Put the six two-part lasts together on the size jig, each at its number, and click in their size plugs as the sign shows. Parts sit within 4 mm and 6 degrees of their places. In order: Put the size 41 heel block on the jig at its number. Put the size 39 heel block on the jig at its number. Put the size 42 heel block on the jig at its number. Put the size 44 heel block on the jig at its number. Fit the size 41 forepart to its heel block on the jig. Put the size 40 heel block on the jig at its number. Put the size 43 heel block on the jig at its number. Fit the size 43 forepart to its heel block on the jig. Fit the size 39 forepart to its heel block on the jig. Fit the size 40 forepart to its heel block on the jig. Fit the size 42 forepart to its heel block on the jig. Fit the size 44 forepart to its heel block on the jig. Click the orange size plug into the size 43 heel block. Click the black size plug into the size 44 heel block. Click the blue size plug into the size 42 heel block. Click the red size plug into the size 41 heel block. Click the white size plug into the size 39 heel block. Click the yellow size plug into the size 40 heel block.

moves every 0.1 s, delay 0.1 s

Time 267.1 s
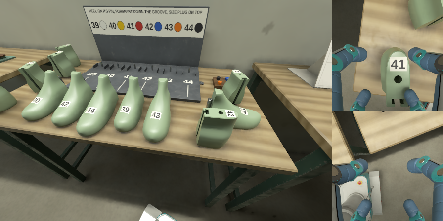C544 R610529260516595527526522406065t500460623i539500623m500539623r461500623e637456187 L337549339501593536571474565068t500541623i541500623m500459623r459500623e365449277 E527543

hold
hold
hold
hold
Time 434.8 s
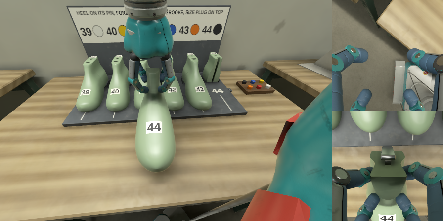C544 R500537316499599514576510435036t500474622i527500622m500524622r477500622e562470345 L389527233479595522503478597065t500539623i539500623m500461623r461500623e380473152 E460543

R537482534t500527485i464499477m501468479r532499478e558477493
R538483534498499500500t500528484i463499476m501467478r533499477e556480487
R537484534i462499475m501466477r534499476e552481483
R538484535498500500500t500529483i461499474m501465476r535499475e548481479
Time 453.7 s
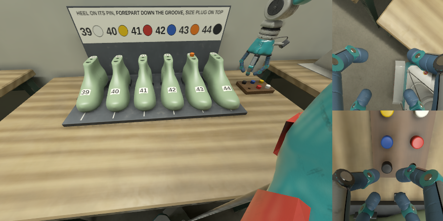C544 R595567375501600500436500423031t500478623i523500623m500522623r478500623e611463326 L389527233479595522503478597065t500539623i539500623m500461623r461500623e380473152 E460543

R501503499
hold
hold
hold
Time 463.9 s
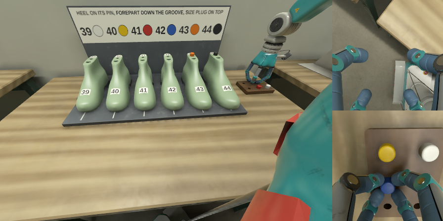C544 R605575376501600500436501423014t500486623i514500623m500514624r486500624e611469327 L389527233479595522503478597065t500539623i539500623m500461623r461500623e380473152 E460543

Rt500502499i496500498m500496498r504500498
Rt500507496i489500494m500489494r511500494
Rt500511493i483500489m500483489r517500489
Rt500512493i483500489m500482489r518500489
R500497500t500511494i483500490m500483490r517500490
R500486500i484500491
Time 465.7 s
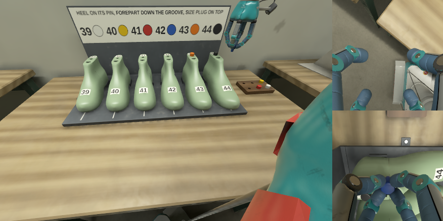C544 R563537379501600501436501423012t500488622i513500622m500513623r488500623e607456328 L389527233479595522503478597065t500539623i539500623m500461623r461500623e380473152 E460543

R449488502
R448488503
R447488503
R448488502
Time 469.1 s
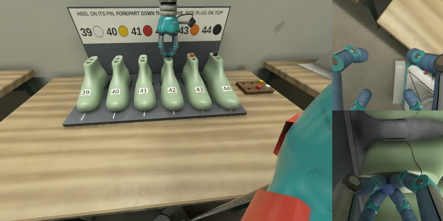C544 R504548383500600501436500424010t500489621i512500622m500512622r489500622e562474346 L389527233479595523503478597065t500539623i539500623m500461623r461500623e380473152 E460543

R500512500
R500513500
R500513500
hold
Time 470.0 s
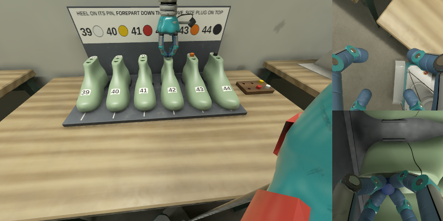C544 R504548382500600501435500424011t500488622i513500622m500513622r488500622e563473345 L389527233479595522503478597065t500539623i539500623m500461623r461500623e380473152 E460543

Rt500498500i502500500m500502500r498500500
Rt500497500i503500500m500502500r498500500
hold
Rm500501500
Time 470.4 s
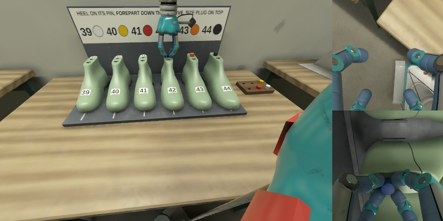C544 R504548382500600501435500424017t500485622i516500622m500515622r486500622e563474345 L389527233479595522503478597065t500539623i539500623m500461623r461500623e380473152 E460543

hold
R501496499
R501487499
R504476499t500499500i501500500m500501500r497500500
R516469497m500502500
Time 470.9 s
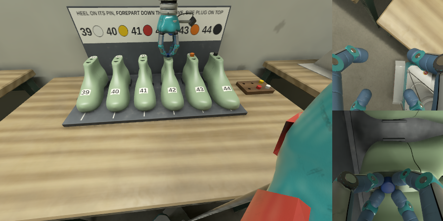C544 R505543382500600501435500424018t500484622i516500622m500516622r485500622e565471345 L389527233479595522503478597065t500539623i539500623m500461623r461500623e380473152 E460543

R530468495t500495501i505500501m500506501r493500501
R542480493t500494501i505500501
R549495491i505500501
R551504491500499500500m500503500
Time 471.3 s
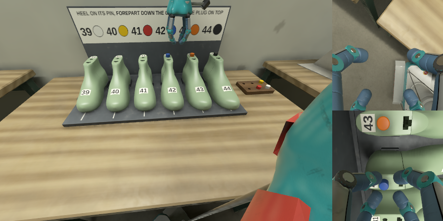C544 R519535380500600501435501424028t500479623i520500623m500521623r479500623e581464342 L389527233479595522503478597065t500539623i539500623m500461623r461500623e380473152 E460543

R551505491
R551506491m500501500r499500500
R551506491
R552507491
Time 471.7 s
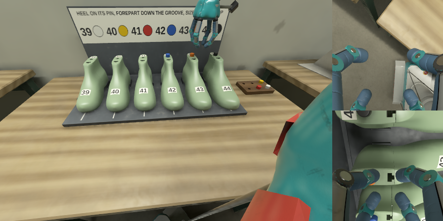C544 R541538376499600501436501423031t500478623i522500623m500522623r478500623e599460334 L389527233479595522503478597065t500539623i539500623m500461623r461500623e380473152 E460543

R550507491
R551507491
R551506491
R551506491
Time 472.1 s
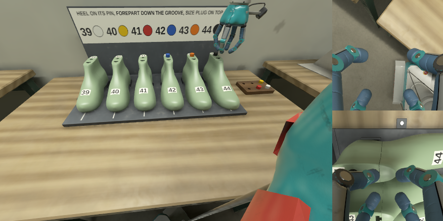C544 R567542372500600501436501423031t500478623i522500623m500523623r478500623e611455324 L389527233479595522503478597065t500539623i539500623m500461623r461500623e380473152 E460543

R551507491
R549510491500499499500
R549514492
R546520492
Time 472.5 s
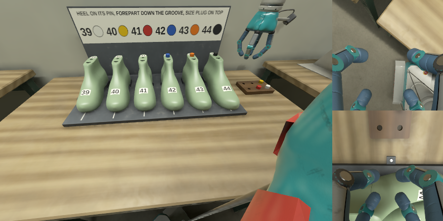C544 R589547368500600501437501422031t500478623i522500623m500523623r478500623e618451316 L389527233479595522503478597065t500539623i539500623m500461623r461500623e380473152 E460543

R543526493
R534534494
R525539496
R514535498
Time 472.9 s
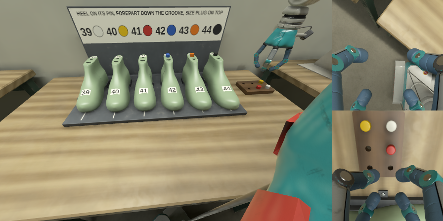C544 R603559366501600501437501422031t500478623i522500623m500523623r478500623e618455318 L389527233479595522503478597065t500539623i539500623m500461623r461500623e380473152 E460543

R506527499
R501514499
R500504499
hold
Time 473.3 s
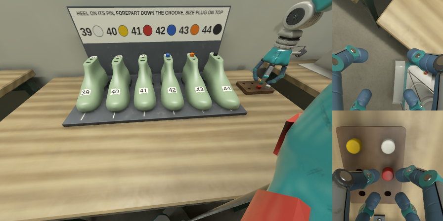C544 R606569365501600501437501422031t500478623i522500623m500523623r478500623e616459321 L389527233479595522503478597065t500539623i539500623m500461623r461500623e380473152 E460543

hold
R500505500499501500500
R500512500t500503500i496500500m500496500r504500500
R501515499t500504500i495500500m500495500r505500500
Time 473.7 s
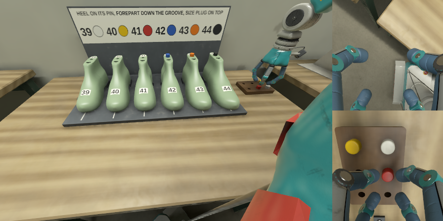C544 R606571365501600500436501423031t500478623i522500623m500523623r478500623e615461322 L389527233479595522503478597065t500539623i539500623m500461623r461500623e380473152 E460543

R501512499t500504500i495500500m500495500r505500500e494507507
R500506500t500504500i494500500m500495500r505500500
Rt500504500i495500500m500495500r505500500
Rt500504501i494500500m500495500r505500500
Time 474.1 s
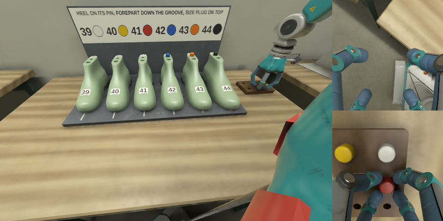C544 R606575365501600500436501423021t500483623i517500623m500517623r483500623e614463324 L389527233479595522503478597065t500539623i539500623m500461623r461500623e380473152 E460543

Rt500504501i494500500m500495500r506500500
Rt500505500i496500500m500495500r504500500
R500499499t500503499i495500498m500496499r504500498
Rt500507495i488500493m500490494r511500493
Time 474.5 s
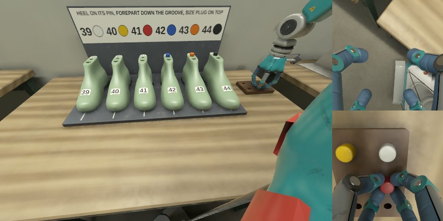C544 R606575365501600500436501423014t500486624i514500625m500514624r486500624e614463324 L389527233479595522503478597065t500539623i539500623m500461623r461500623e380473152 E460543

Rt500511493i482500489m500483490r518500489
Rt500513492i481500488m500482488r519500488
Rt500512494m500483490
R500497500r518500490
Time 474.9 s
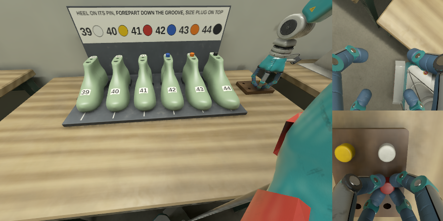C544 R606575365501600500436501423012t500487623i512500623m500512623r487500623e614463324 L389527233479595522503478597065t500539623i539500623m500461623r461500623e380473152 E460543

R500487500
R498474500
R490462498
R480456495
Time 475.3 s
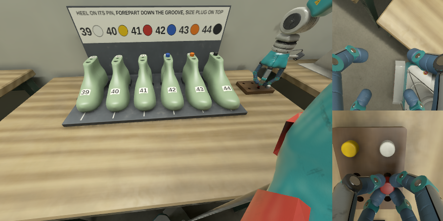C544 R605568365501600500436501423012t500487623i512500623m500512623r487500623e616456320 L389527233479595522503478597065t500539623i539500623m500461623r461500623e380473152 E460543

R469460493
R461466492
R455473493
R451478494
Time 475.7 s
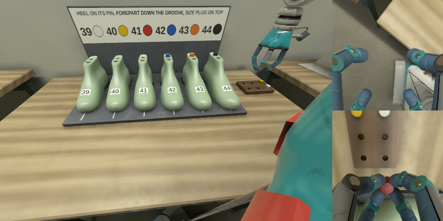C544 R587550362501600501436501423012t500487623i512500623m500512623r487500623e618451316 L389527233479595522503478597065t500539623i539500623m500461623r461500623e380473152 E460543

R450483494
R449486495
R448487497
R448489499
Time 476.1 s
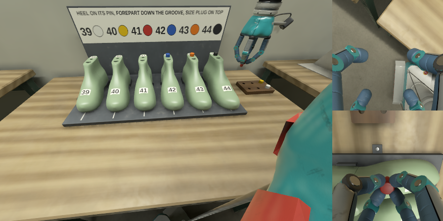C544 R567545360501600500436501423012t500487623i512500623m500512623r487500623e613454322 L389527233479595522503478597065t500539623i539500623m500461623r461500623e380473152 E460543

R447489501
R447489503
R448489504e467510525
R449489506
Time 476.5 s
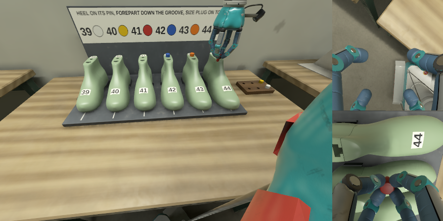C544 R541540361501600500436500423012t500487623i512500623m500512623r487500623e601459332 L389527233479595522503478597065t500539623i539500623m500461623r461500623e380473152 E460543

R448489507
R448490509
R449489511
R449489512
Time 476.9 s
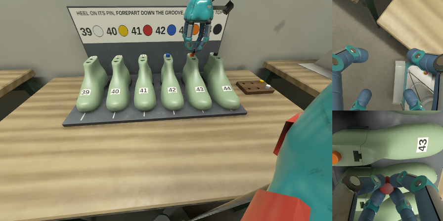C544 R521536365500600500436500423012t500487623i512500623m500512623r487500623e583464341 L389527233479595522503478597065t500539623i539500623m500461623r461500623e380473152 E460543

R449489513
R450490515
R451491517
R451495518
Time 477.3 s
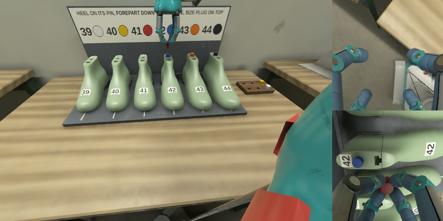C544 R495532373500600500436500423012t500487623i512500623m500512623r487500623e561467345 L389527233479595522503478597065t500539623i539500623m500461623r461500623e380473152 E460543

R455506518
R462517517
R477523511
R491524505
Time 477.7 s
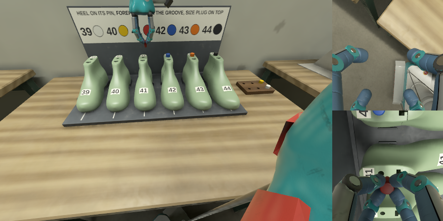C544 R480537379501600500436500423012t500487623i512500623m500512623r487500623e540473342 L389527233479595522503478597065t500539623i539500623m500461623r461500623e380473152 E460543

R499515502501501501500
R501504500
hold
hold
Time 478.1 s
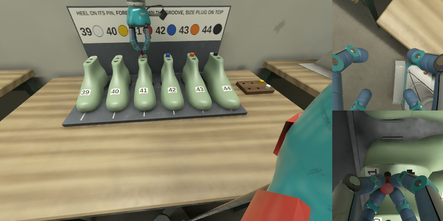C544 R478542380500600500435500424012t500487623i512500623m500512623r487500623e539476342 L389527233479595522503478597065t500539623i539500623m500461623r461500623e380473152 E460543

hold
R501501499
R500503499
R500504499500500499500
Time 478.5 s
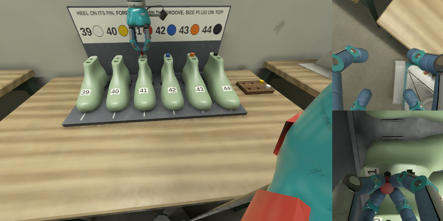C544 R478543380500600500435500424012t500487623i512500623m500512623r487500623e539476342 L389527233479595522503478597065t500539623i539500623m500461623r461500623e380473152 E460543

R501504499
R501504499
R501503499
R501502500
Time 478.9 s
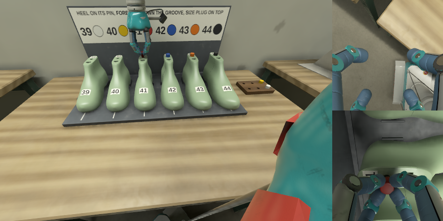C544 R478545380501600500435501424012t500487623i512500623m500512623r487500623e538477342 L389527233479595522503478597065t500539623i539500623m500461623r461500623e380473152 E460543

hold
hold
hold
R500499499t500519487i472500480m499474481r527500481
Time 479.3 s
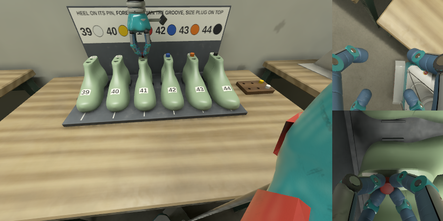C544 R478546380501600500435501424012t500487623i512500623m500512623r487500623e538478342 L389527233479595522503478597065t500539623i539500623m500461623r461500623e380473152 E460543

R500501499t500527479i463500466m499464468r537500468
R500502499t500527479i462500465m499464467r538500467
R500503499
R500504499
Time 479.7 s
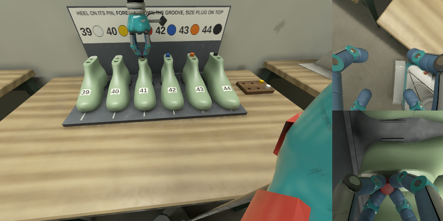C544 R478547380501600500435501424010t500488622i512500623m500512622r488500622e538479341 L389527233479595522503478597065t500539623i539500623m500461623r461500623e380473152 E460543

R501504499500500501500
R500506499
R500508499
R500511499
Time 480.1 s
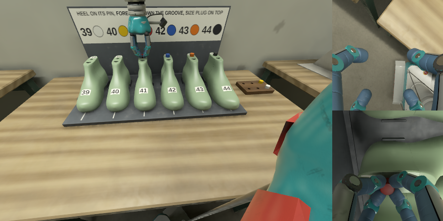C544 R478548380500600501435500424010t500488622i512500622m500512622r488500622e538479342 L389527233479595523503478597065t500539623i539500623m500461623r461500623e380473152 E460543

R500513499
R500513499
hold
hold
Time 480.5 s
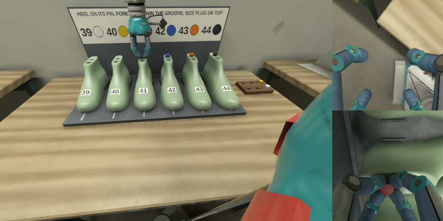C544 R478548380500600501435501424010t500488622i512500622m500512622r488500622e537479342 L389527233479595523503478597065t500539623i539500623m500461623r461500623e380473153 E460543

R500505499499500500500
R501499499t500521486i469500477m500470478r531500477
R500498499500500500500t500508496i488500494m500488494r512500494
Rt500499500i501500500m500501500r499500500
Rt500498500i502500500m500502500r498500500
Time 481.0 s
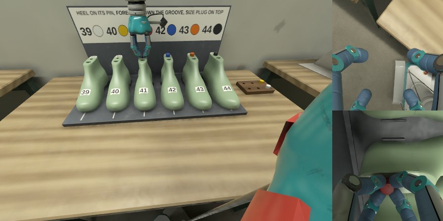C544 R478547380500600501435500424012t500487622i512500623m500512623r487500623e539479342 L389527233479595522503478597065t500539623i539500623m500461623r461500623e380473152 E460543

Rt500497499i503500499m500503499r498500499
Rt500497499r498500499
Ri502500500m500502500r498500500
Rt500499500
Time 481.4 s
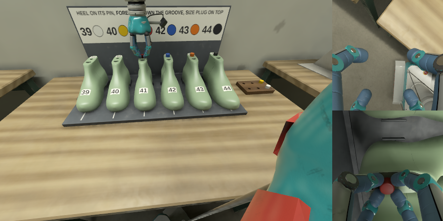C544 R478548380500600501435500424019t500483622i515500622m500515622r484500622e539479342 L389527233479595522503478597065t500539623i539500623m500461623r461500623e380473152 E460543

R501496500t500500501i503500501m500502501r497500501
R502487499t500499501m500503500
R506476497i503500500m500503500
R519472492t500498501i502500500m500502501
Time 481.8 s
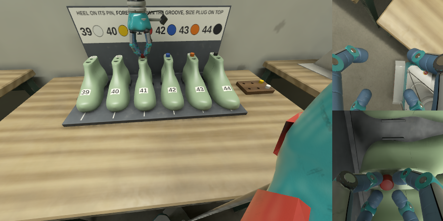C544 R479543379500600501435500424022t500482623i518500623m500518622r482500623e541476342 L389527233479595522503478597065t500539623i539500623m500461623r461500623e380473152 E460543

R533473487t500495501i505500500m500505501r496500500e543476509
R543483484i504500500r496500500
R548494482t500497500
R549501482499499500500
